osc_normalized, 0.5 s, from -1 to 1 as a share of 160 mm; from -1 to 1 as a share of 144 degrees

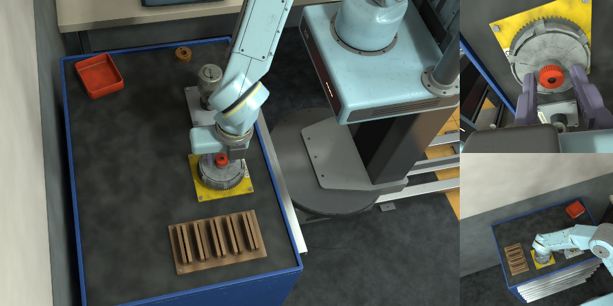R 472 308 65, 0 1 -100, 100 -7 0, 34. Camera 653 800 935, -18 -49 -85, -97 23 7

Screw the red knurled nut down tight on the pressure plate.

[0.053, -0.089, -0.004, -0.002, -0.005, 0.425, 0.05]
